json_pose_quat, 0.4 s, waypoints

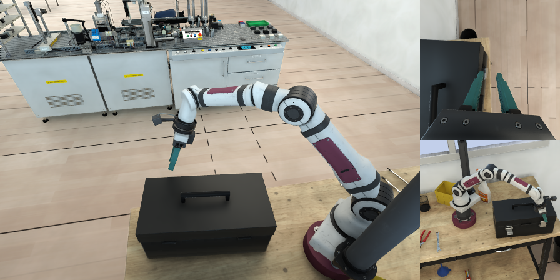R 511 220 198, 12 33 -94, 74 -66 -13, 30. Camera 48 498 775, 53 -52 -67, -70 -71 0
{"arm": {"position": [0.511, 0.220, 0.198], "rotation": [0.128, -0.901, -0.395, -0.125], "gripper": 0.030}}

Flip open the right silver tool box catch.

{"arm": {"position": [0.512, 0.224, 0.196], "rotation": [0.131, -0.900, -0.395, -0.131]}}
